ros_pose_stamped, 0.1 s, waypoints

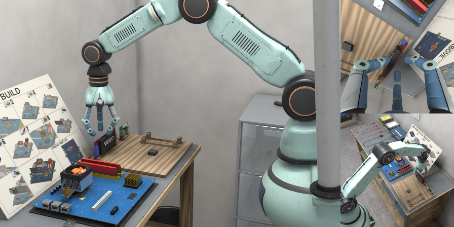R 588 -3 100, 1 0 -100, 100 -6 1, 39, tips 0 -27 146, 24 14 147, -24 14 147. Base. Camera 3 1193 605, 27 -91 -32, -96 -28 0
pose: {position: {x: 0.5876, y: -0.0029, z: 0.1005}, orientation: {x: 0.727, y: 0.687, z: 0.004, w: 0.001}}
gripper: {position: 0.0388}
thumb: {thumb_x: 0.0000, thumb_y: -0.0275, thumb_z: 0.1464}
index: {index_x: 0.0237, index_y: 0.0137, index_z: 0.1469}
middle: {middle_x: -0.0236, middle_y: 0.0137, middle_z: 0.1468}
base: {forward: 0.0000, left: 0.0000, turn_left: 0.000}

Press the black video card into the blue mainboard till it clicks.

pose: {position: {x: 0.5881, y: -0.0027, z: 0.0988}, orientation: {x: 0.726, y: 0.687, z: 0.005, w: 0.004}}
gripper: {position: 0.0389}
thumb: {thumb_x: 0.0000, thumb_y: -0.0274, thumb_z: 0.1464}
index: {index_x: 0.0238, index_y: 0.0139, index_z: 0.1469}
middle: {middle_x: -0.0237, middle_y: 0.0138, middle_z: 0.1467}
base: {forward: 0.0004, left: 0.0000, turn_left: 0.000}
